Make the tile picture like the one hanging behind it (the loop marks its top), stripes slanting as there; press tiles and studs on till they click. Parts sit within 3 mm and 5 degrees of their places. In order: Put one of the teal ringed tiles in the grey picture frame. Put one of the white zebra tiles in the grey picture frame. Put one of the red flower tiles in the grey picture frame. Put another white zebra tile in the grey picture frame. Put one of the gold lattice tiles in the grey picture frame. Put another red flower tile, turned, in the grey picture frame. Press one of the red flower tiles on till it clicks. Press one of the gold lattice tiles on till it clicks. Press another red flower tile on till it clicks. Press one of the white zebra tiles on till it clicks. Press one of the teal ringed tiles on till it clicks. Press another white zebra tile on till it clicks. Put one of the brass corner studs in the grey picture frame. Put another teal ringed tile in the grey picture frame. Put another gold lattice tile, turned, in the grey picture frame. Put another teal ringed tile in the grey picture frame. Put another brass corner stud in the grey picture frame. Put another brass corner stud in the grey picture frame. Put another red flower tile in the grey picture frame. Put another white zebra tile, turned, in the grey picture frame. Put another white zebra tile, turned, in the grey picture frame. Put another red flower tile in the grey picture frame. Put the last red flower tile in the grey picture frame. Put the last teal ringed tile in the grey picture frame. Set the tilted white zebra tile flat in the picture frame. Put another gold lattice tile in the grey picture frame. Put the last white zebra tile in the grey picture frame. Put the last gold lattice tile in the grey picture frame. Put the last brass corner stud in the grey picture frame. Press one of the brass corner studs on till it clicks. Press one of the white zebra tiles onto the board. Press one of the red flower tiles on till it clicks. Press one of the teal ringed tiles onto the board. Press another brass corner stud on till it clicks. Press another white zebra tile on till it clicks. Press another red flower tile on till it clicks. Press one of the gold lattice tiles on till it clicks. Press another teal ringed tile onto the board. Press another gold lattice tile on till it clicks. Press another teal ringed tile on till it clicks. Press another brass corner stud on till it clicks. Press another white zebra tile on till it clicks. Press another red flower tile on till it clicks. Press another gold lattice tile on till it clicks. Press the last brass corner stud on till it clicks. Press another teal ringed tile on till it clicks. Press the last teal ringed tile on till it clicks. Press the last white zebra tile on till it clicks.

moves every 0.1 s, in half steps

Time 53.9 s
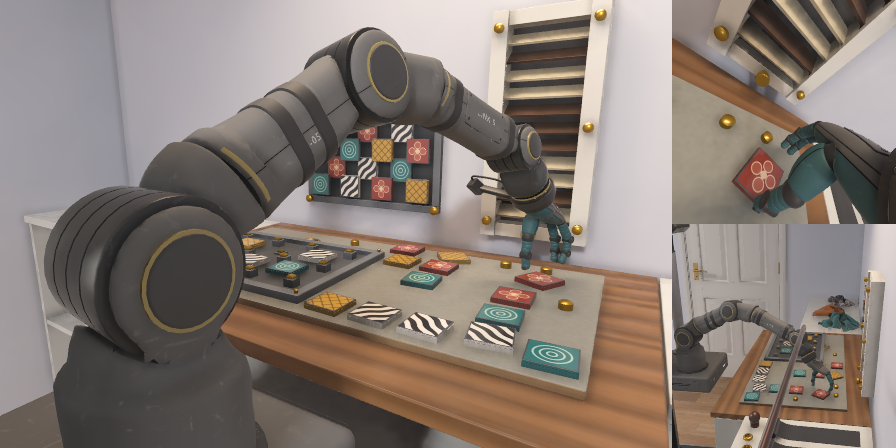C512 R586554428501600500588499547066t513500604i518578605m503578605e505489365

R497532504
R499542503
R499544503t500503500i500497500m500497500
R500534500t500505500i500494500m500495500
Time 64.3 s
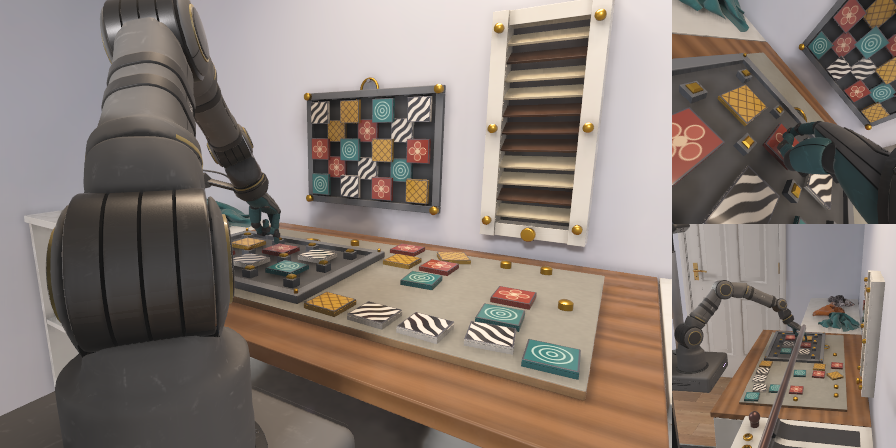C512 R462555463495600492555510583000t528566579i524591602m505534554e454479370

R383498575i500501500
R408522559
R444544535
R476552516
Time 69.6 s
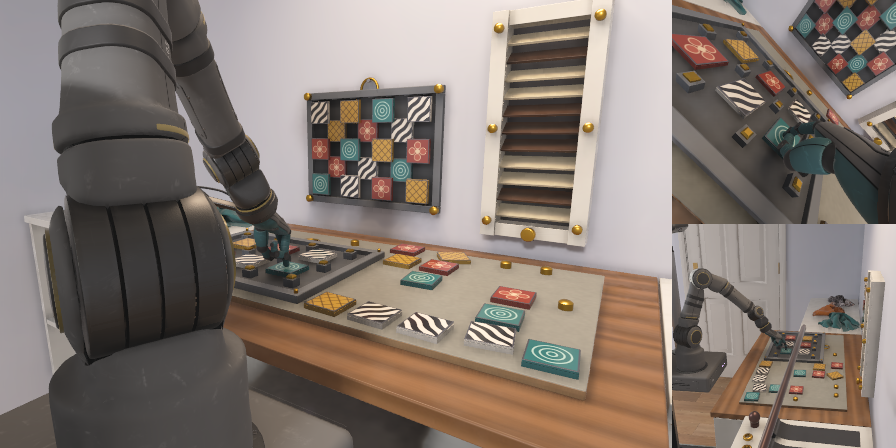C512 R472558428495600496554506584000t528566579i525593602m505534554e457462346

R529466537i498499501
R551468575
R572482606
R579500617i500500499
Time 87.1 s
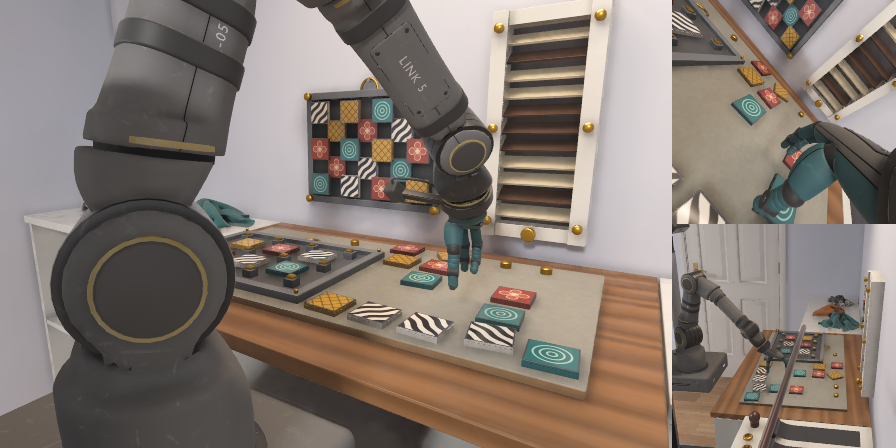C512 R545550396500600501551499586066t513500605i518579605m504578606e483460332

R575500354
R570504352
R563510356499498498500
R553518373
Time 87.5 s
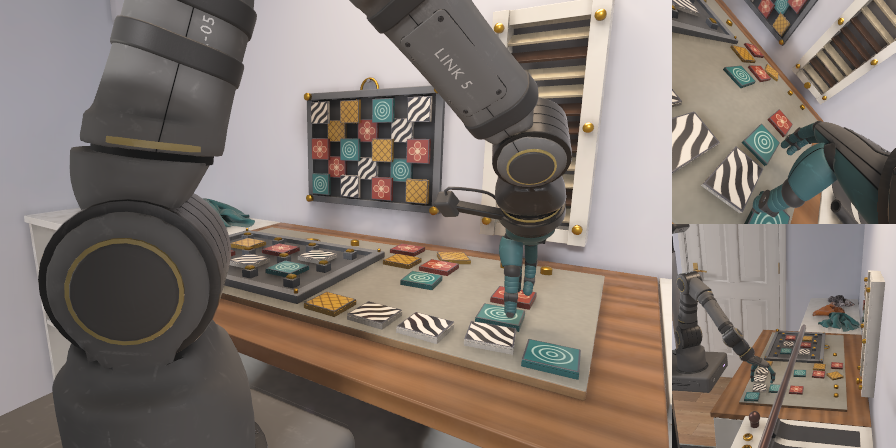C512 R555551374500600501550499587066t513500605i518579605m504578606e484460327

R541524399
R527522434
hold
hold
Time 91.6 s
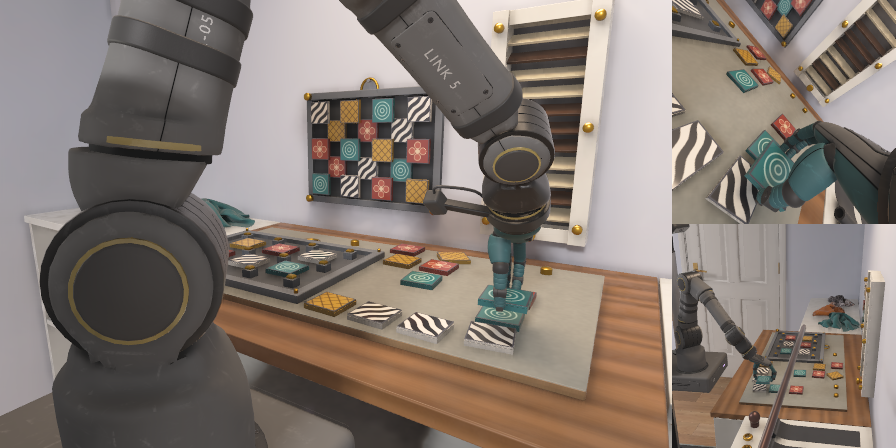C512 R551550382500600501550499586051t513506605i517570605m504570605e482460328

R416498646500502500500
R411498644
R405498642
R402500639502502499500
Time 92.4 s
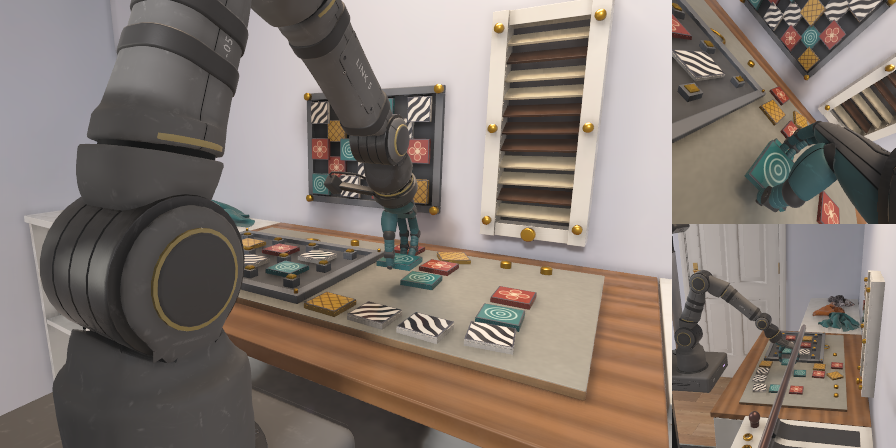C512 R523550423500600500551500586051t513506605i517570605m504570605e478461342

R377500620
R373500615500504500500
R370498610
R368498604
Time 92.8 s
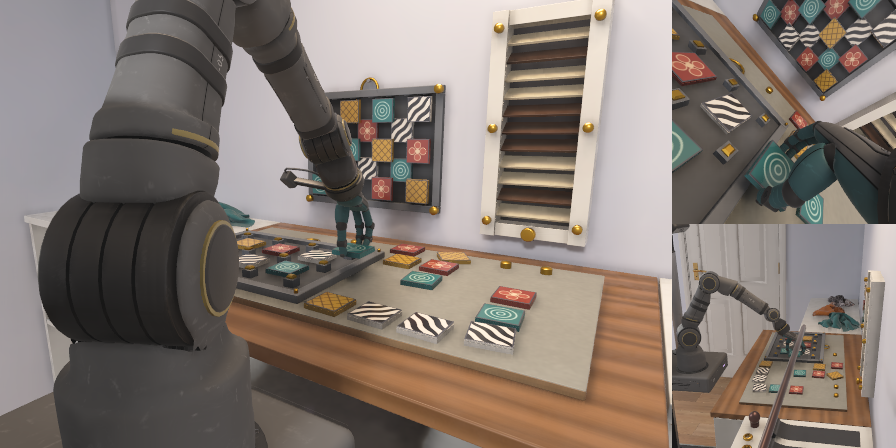C512 R504550440500600500553500585051t513506605i517570605m504570605e471464352

R363500600502502499500
R361500594
R356500590502502499500
R357500585
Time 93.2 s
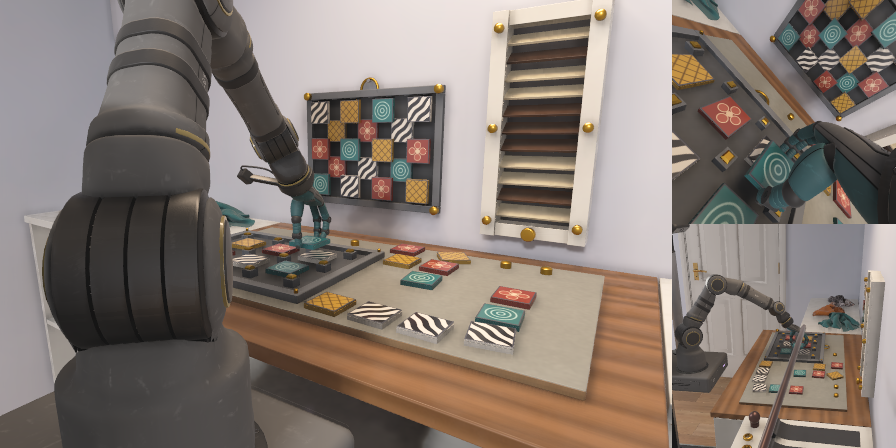C512 R484550455501600500553499585051t513506605i517570605m504570605e462470361

R354500580
R355500573501502502500
R370500561
R392500548
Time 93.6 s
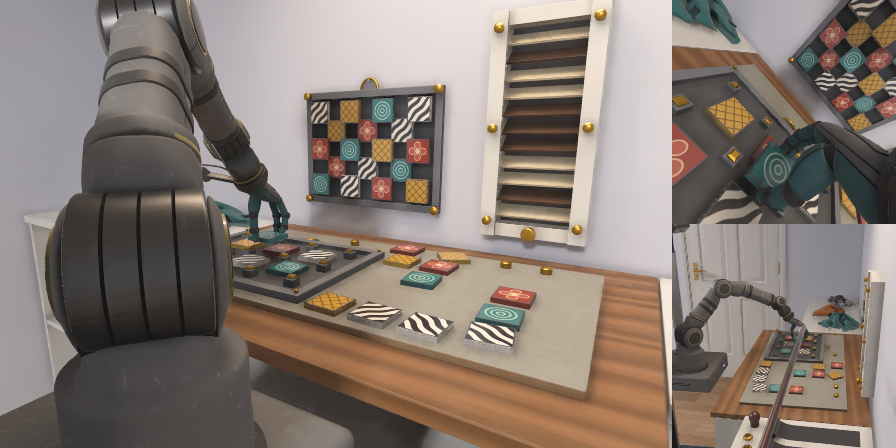C512 R463551466501600500554499584051t513506605i517570605m504570605e454478368

R429500531
R461500516
hold
hold
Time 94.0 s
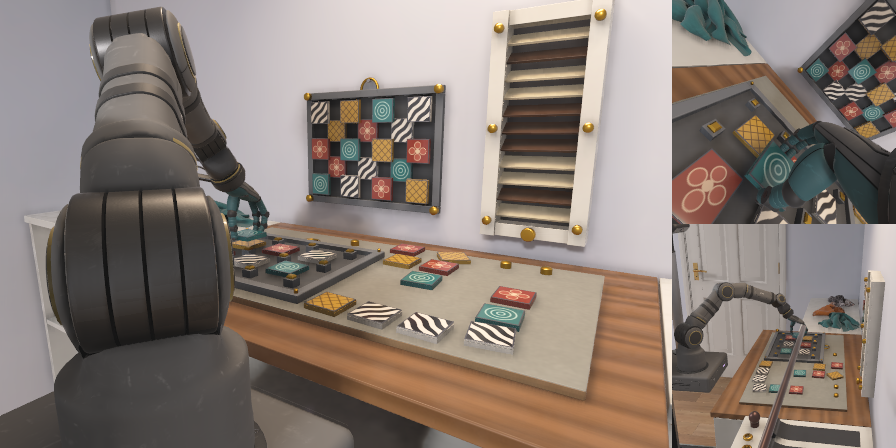C512 R454551470500600501555499584051t513506605i517570605m504570605e450482371

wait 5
R504498498
hold
Rt500515499i501491500
hold
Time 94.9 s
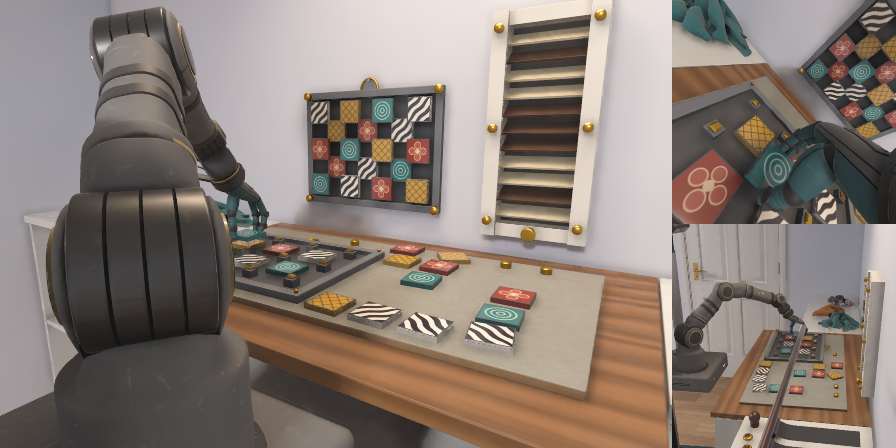C512 R454551470500600501554499584051t513506605i518570605m504570605e450482371

hold
R504514500
R504530500
R504540500
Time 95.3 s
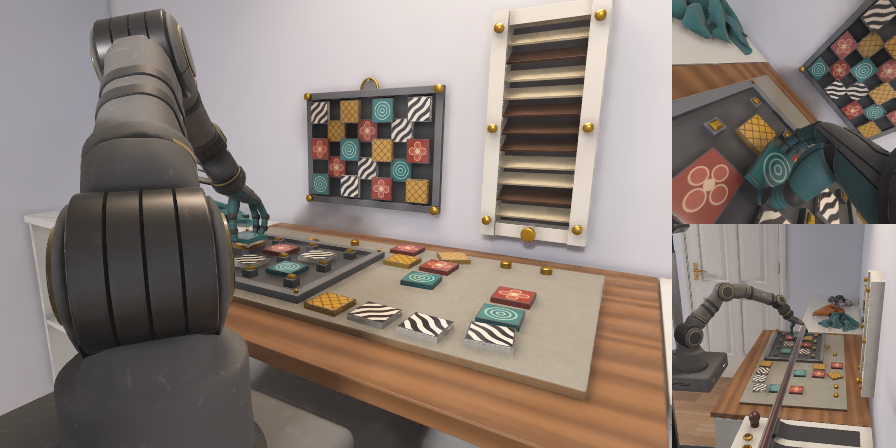C512 R454553470500600501554499584051t512506605i519570606m504570605e450482371

R504538500
R502524499
hold
hold
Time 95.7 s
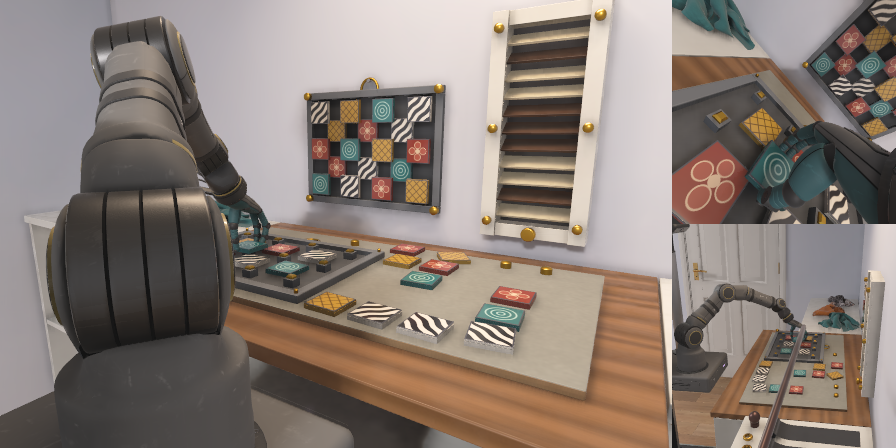C512 R454557470500600501554499584051t512506605i519570606m504570605e450484372

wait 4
R500502500
hold
hold
hold
R502500499t501507500i499495500m500498500
Rt501500500i500499500m500499500
Rt500499500i500501500m500501500
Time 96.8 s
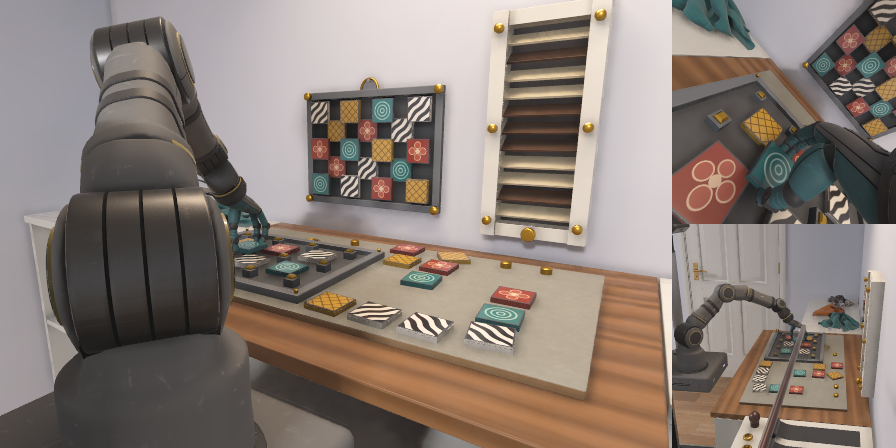C512 R454557470500600501554499584053t513505604i518570606m504571605e449484372

R502496499t500499500i500502500m500502500
R506476499t500498500i500502500m500503500
R517456499500498500500t499500500i500501500m500501500
R555450499500490500500t500495500i500506500m500506500
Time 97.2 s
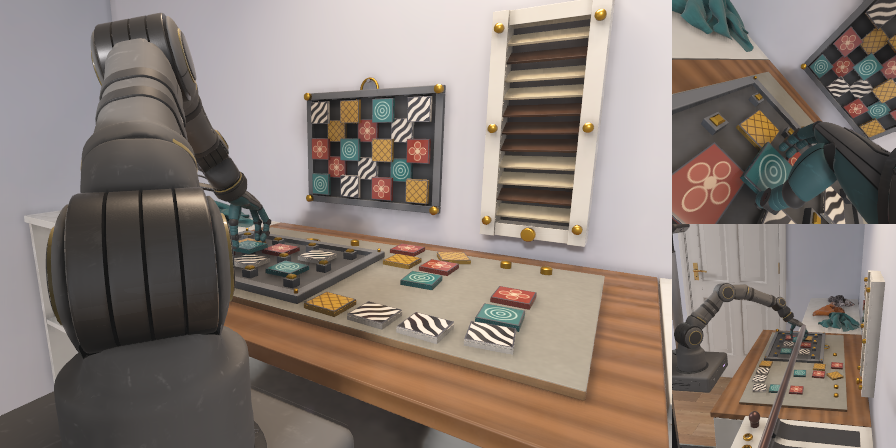C512 R455554470500600501554499584057t512504604i518572606m504573605e450483372

R596460497500484500500t500496500i500506500
R631476496502478499500
R647488497502476499500
R653494497502474499500i499501500
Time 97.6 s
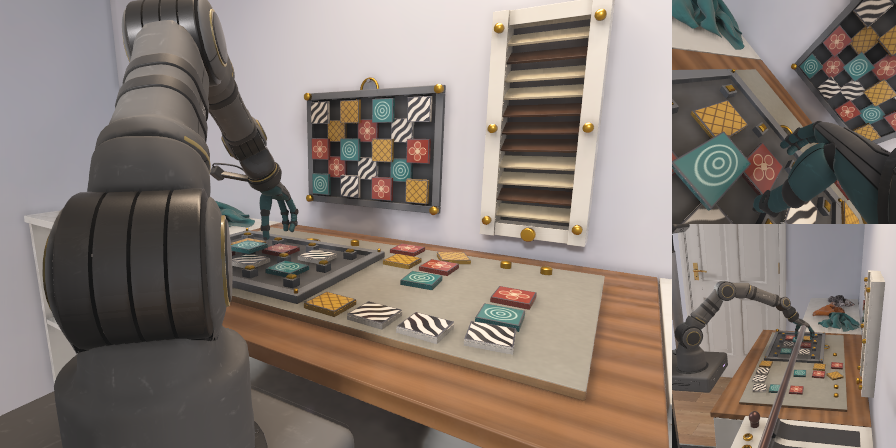C512 R472550470500600501545499589066t512500604i518578606m504578605e459479370

R655498496502474499500
R657498495502472499500
R659500494502472499500
R659500496502472499500
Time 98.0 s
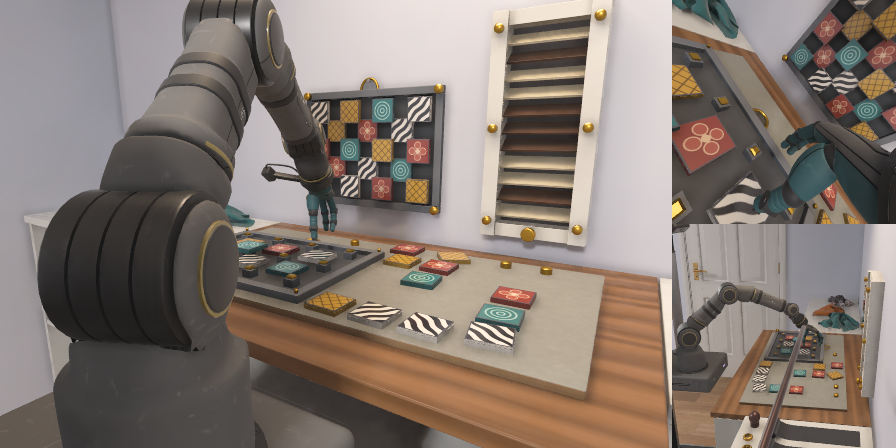C512 R495550469501600501532499595066t512500604i518579606m504578605e474478370

R658500497502474499500
R658498497502474499500
R657498495502474499500
R657500495503474501500
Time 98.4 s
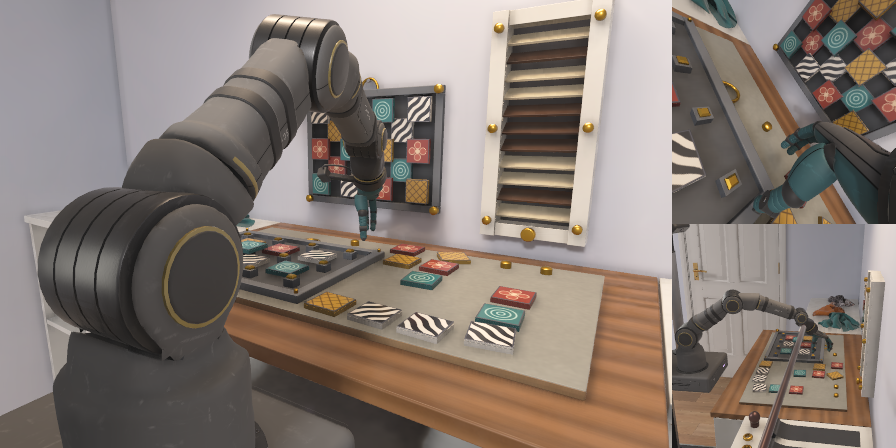C512 R518551469501600502519498598066t512500604i518579606m504578605e491484370

R654500494503474501500
R635500496503476501500
R610500495502480499500
R573500495
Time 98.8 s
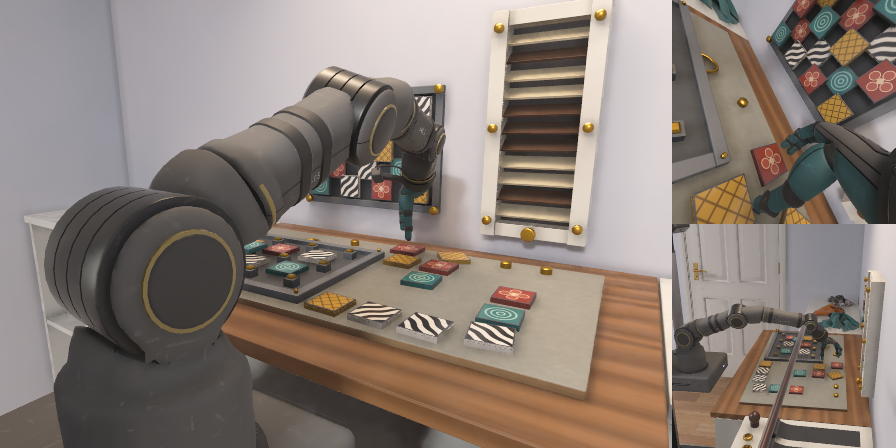C512 R537551469500600503507497600066t512500604i518579606m504578605e503497371

R542500496
R519500498500498500500
hold
hold
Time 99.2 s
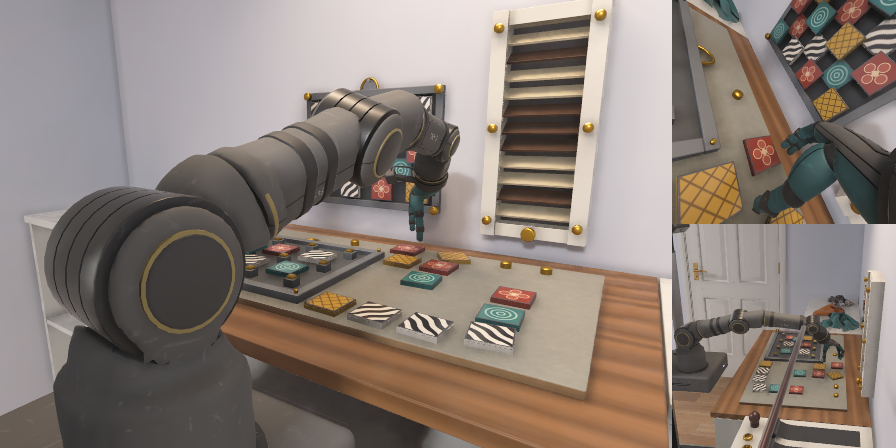C512 R541551469500600503505497600066t512500604i518579606m504578605e505503372

R500498500
hold
B500499500
B502490500
B504476499
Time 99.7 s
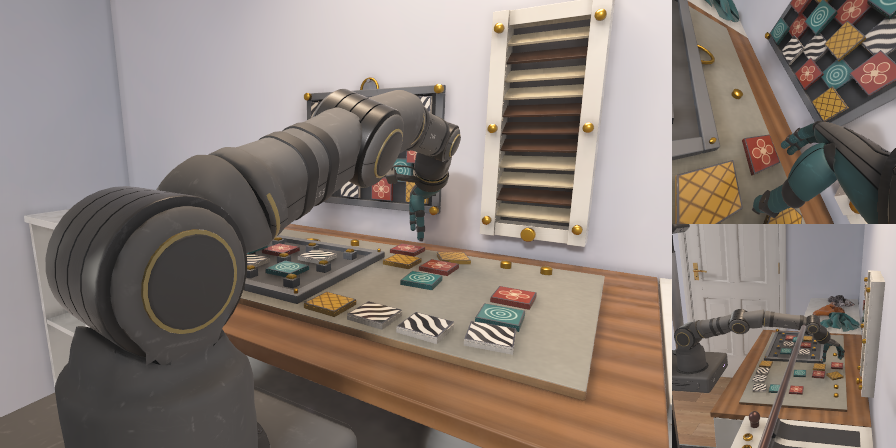C512 R542551468500600502505498600066t512500604i518579606m504578605e505503372

B507462499
B508457498
B507464499
B503480499
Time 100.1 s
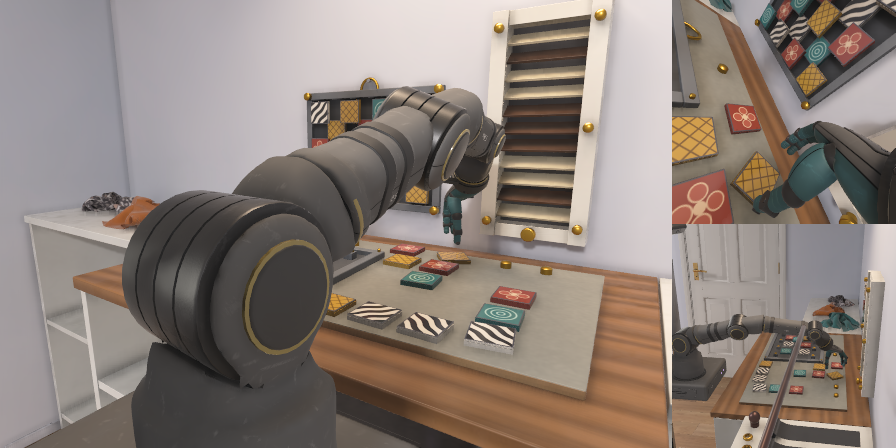C512 R558551461500600503506497600066t512500604i518579606m504578605e520503366

hold
hold
hold
hold
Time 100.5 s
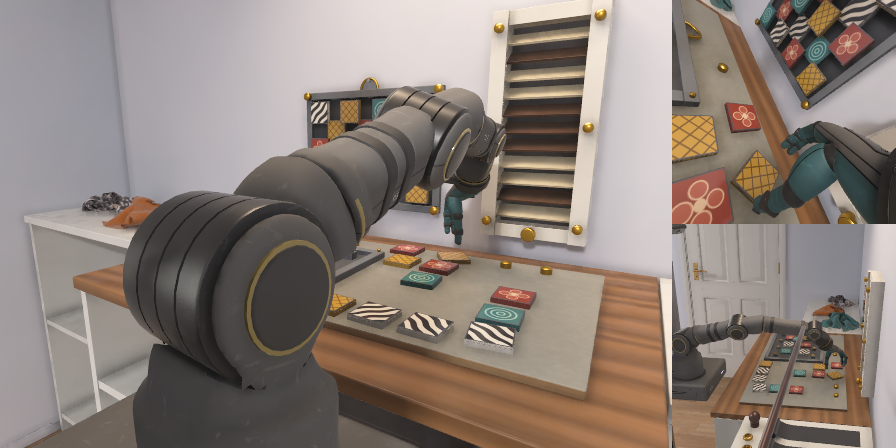C512 R558551461500600503506497600066t512500604i518579606m504578605e521503365

hold
hold
R501512502
R500528504
R500546504
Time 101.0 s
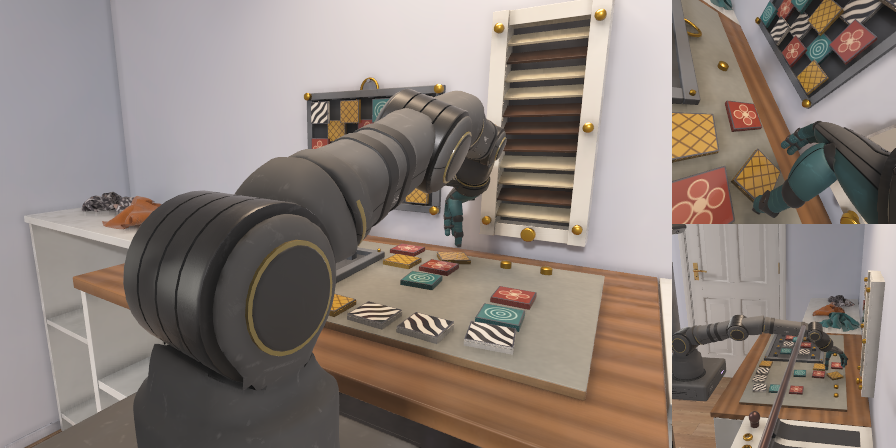C512 R558553462500600503506497600066t512500604i518579606m504578605e521503366

R500554504
R501552502
R501544502t500503500i500499500m500497500
R500530500t500505500i500497500m500495500
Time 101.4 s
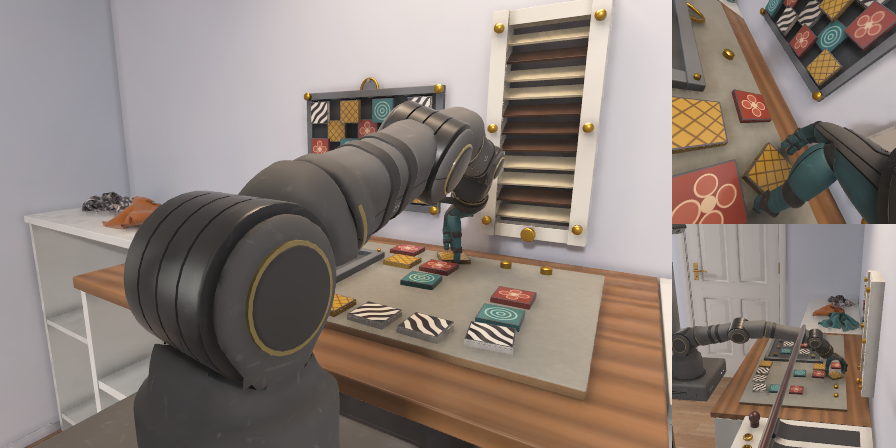C512 R558560462500600502506498600064t512501604i518578606m504577605e522506366

R500516500
Rt500505500i500497500m500495500
Rt500505500i500497500m500495500
Ri500496500m500495500
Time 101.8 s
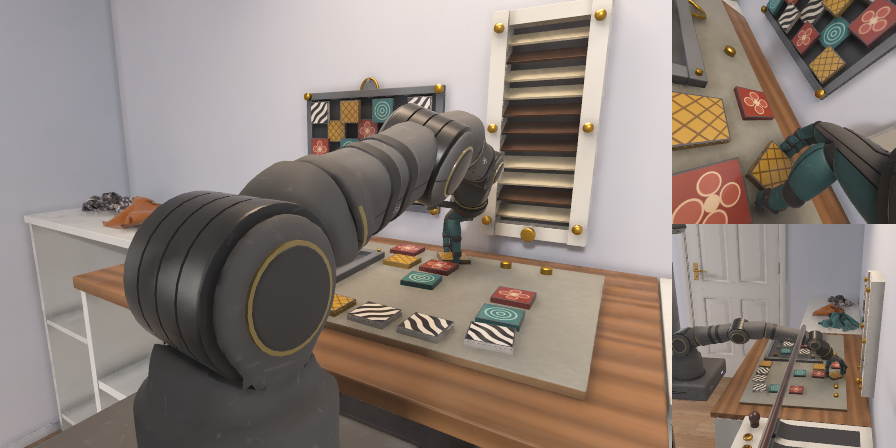C512 R558562462500600502506498600056t512505604i517574606m504571605e522507366

Rt500505500m500498500
Rt501500500i500496500m500501500
Ri500496500
Ri500496500
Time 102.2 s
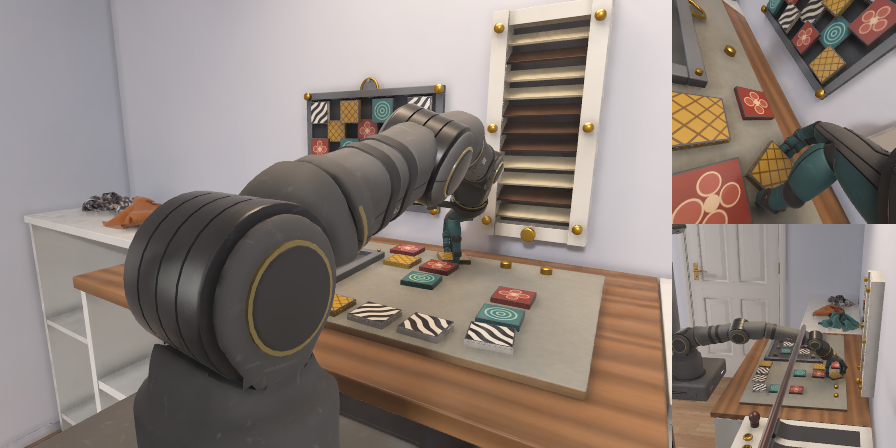C512 R558562462500600502506498600055t513504604i517571606m504572605e522507366

Rt500504500i501500500m500499500
Rt501510500i500497500m500497500
Rt501515499i500494499m500495499
Rt501516499i499492499
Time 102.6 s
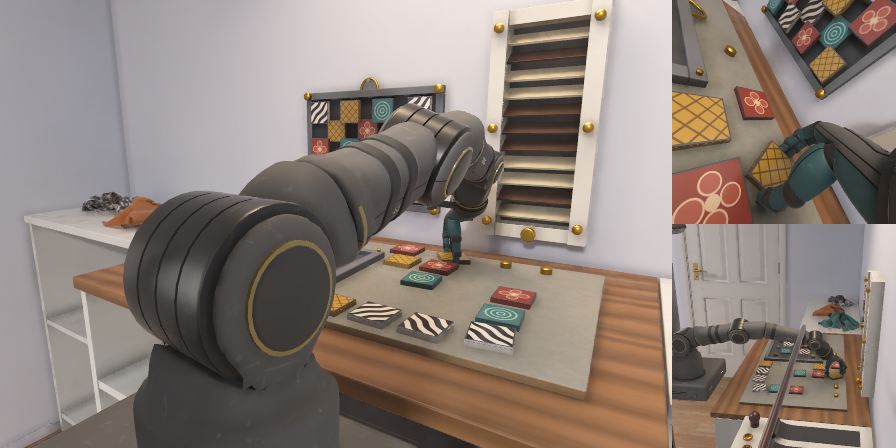C512 R558562462500600502506498600052t513506604i518570605m504571605e522507366

Rt501516499i500491499m500494499
R501496502t501516499
R500476500
R494452501
R464430499500508500500
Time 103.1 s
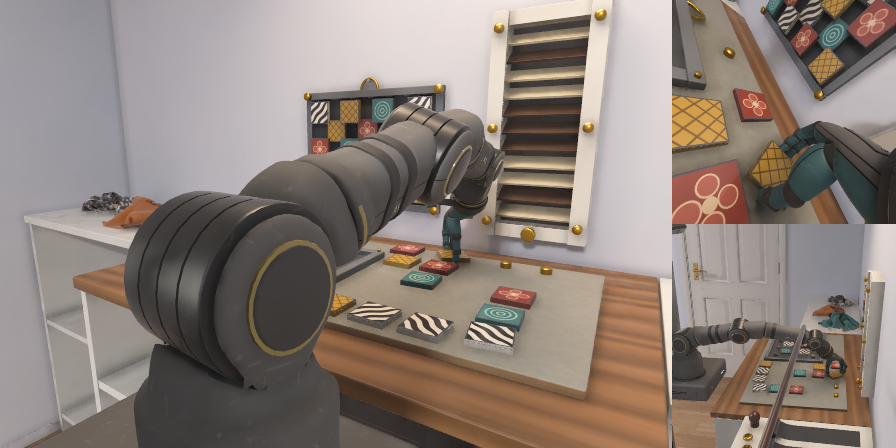C512 R557560462500600502506498600051t513506604i518570605m504570605e522506366

R428424496500516500500
R390442492500522500500
R366466488500526500500
R354486485500526500500
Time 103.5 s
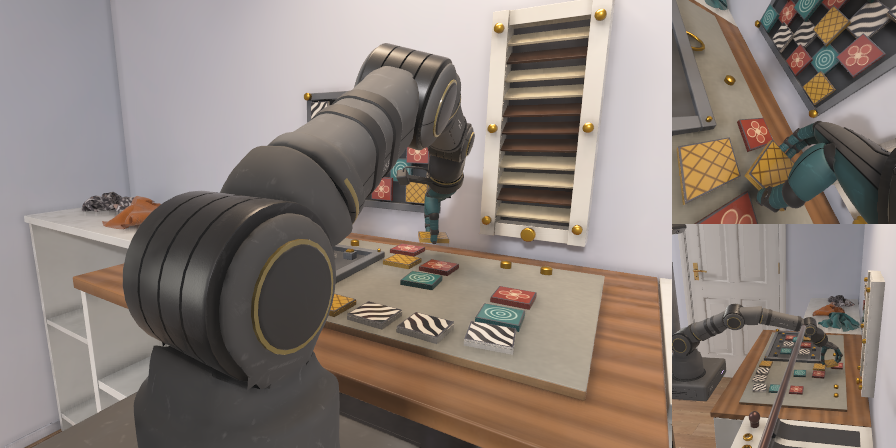C512 R545550462500600502515497599051t513506604i518570605m504570605e515490363

R347496486500526500500
R347500486500526500500
R346500488500528500500
R345500489500528500500
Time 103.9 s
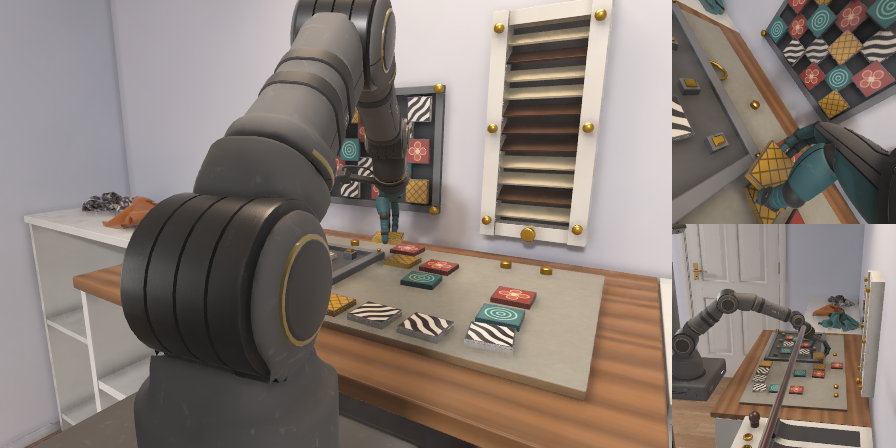C512 R522550460501600502528497596051t513506604i518570605m504570605e499478361

R345498489500528500500
R345498489500528500500
R345498489501528502500
R345498491501528502500
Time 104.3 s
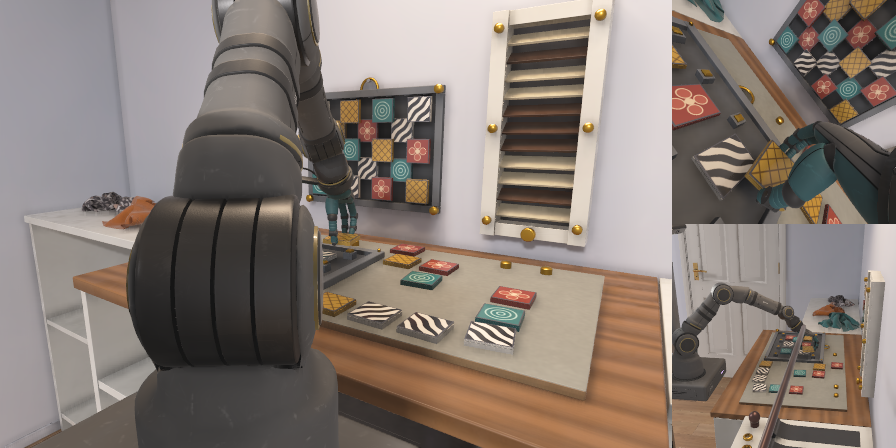C512 R499550459501600502541497591051t513506604i518570605m504570605e482475360

R349500489500526500500
R368500491500522500500
R391500494500518500500
R429500496500512500500
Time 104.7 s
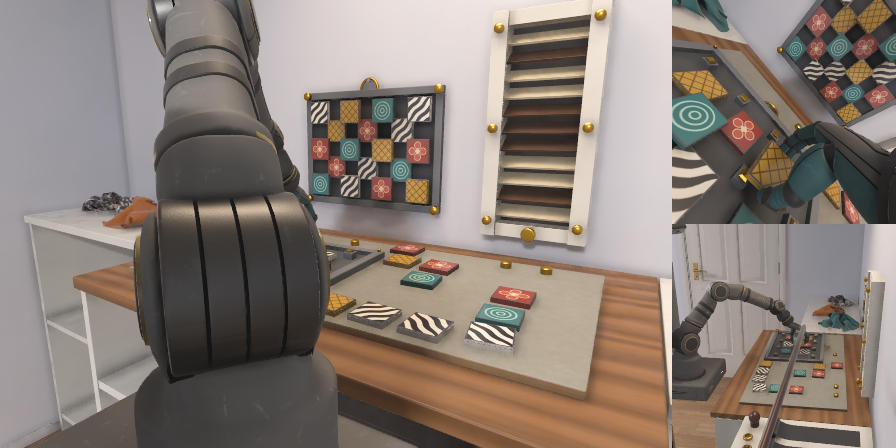C512 R478550457501600502552497585051t513506604i518570605m504570605e469476359

hold
R486498498
hold
hold
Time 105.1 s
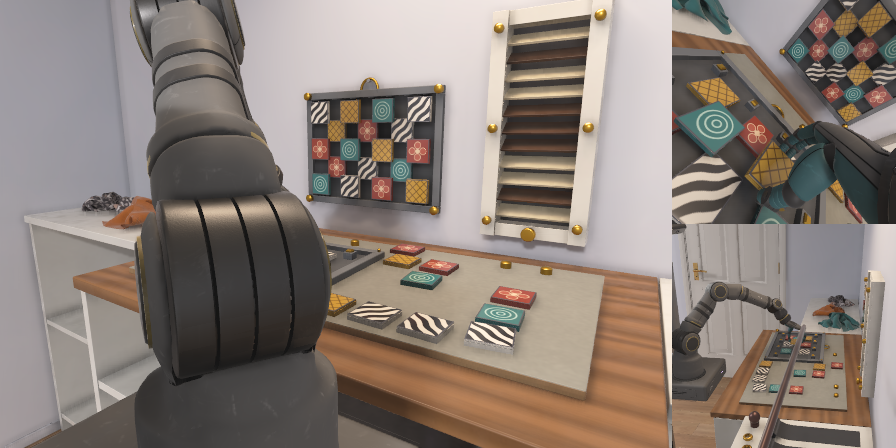C512 R473551457502600502554497584051t513506604i518570605m504570605e466477359

hold
R503516501
R503532501
R504540500
R504536500
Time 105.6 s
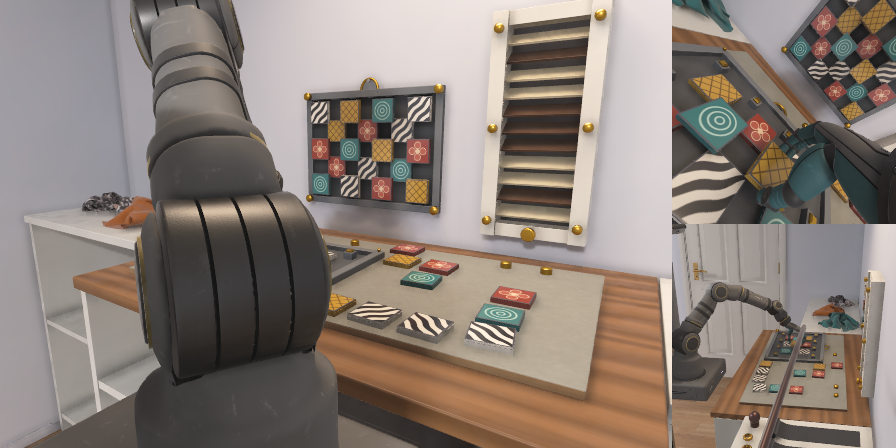C512 R473554457502600502554498584051t513506604i518570605m504570605e466478360

R504524498
hold
hold
hold
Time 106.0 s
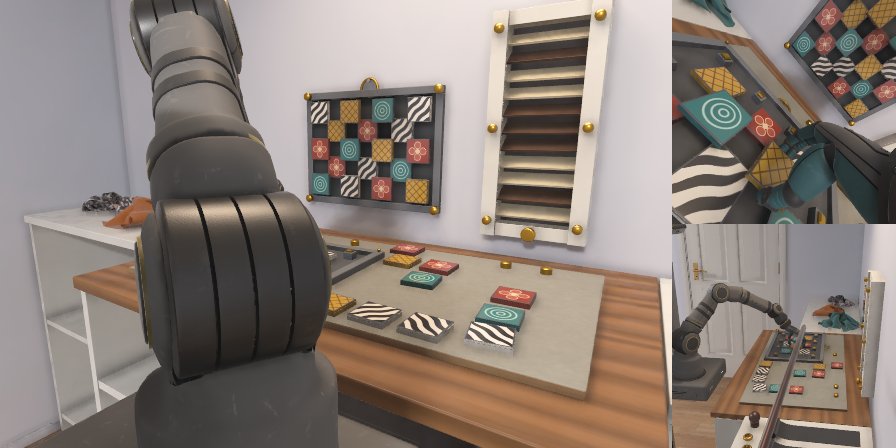C512 R474557457502600502554498584051t513506604i518570605m504570605e465479361

hold
R500498500t501508500i499496500m500497500
Rt500499500i500499500m500499500
Ri500501500m500501500
R502494499t500498500i500502500m500502500
R507474497t500498500i500502500m500503500
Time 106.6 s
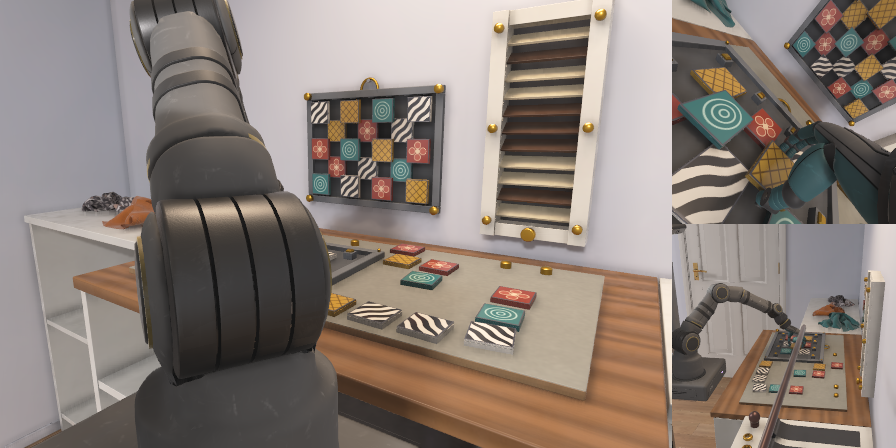C512 R473557457502600502554498584056t513504604i518572605m504572605e465479361

R520454491t501500500i501500500m500501500
R557450475t500495500i500506500m500506500
R595460458500498500500t500496500
R628478444
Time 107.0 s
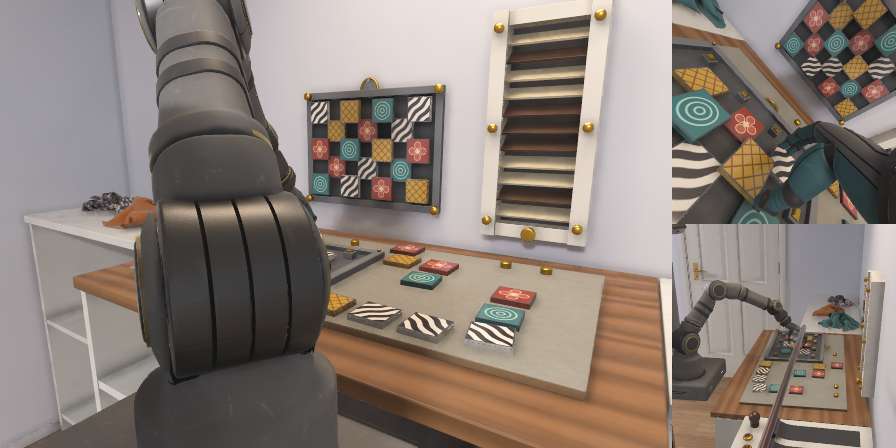C512 R481550454502600502554497584065t513500604i518577605m504577605e468475358

R645490436498496501500
R650496434i500501500
R651500431498496501500
R651500431498496501500
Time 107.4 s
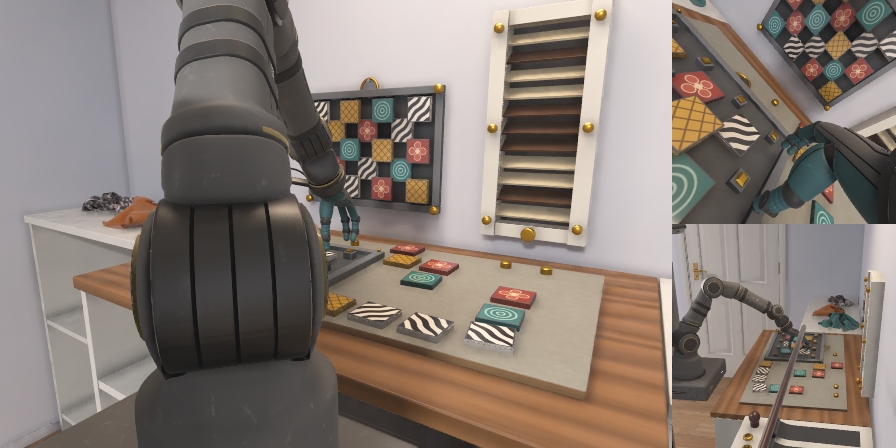C512 R503550444501600501552498585066t513500604i518579605m504578605e478468352

R651500431
R651502431498496501500
R646506434
R628518442500496500500
